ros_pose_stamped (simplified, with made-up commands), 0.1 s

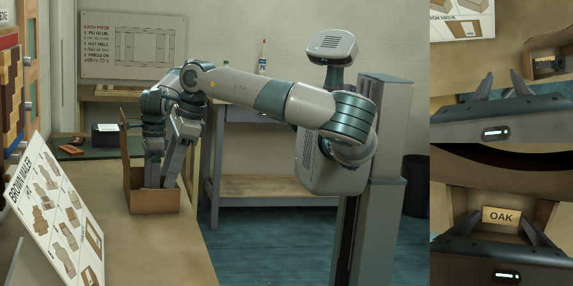R 626 137 30, 0 0 -100, 11 -99 0, 121. L 595 381 153, 23 -14 -96, 10 -98 17, 50. Base. Camera 674 1583 551, -15 -96 -25, -99 14 6
right_pose: {position: {x: 0.6260, y: 0.1372, z: 0.0303}, orientation: {x: 0.998, y: 0.055, z: 0.002, w: 0.002}}
right_gripper: {position: 0.1210}
left_pose: {position: {x: 0.5948, y: 0.3812, z: 0.1527}, orientation: {x: 0.989, y: 0.059, z: 0.111, w: 0.079}}
left_gripper: {position: 0.0503}
base: {forward: 0.0000, left: 0.0000, turn_left: 0.000}

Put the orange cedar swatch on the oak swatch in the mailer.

right_pose: {position: {x: 0.6251, y: 0.1258, z: 0.0992}, orientation: {x: 0.998, y: 0.060, z: 0.005, w: 0.000}}
left_pose: {position: {x: 0.5942, y: 0.3810, z: 0.1532}, orientation: {x: 0.989, y: 0.059, z: 0.111, w: 0.079}}
base: {forward: 0.0000, left: 0.0000, turn_left: -0.001}
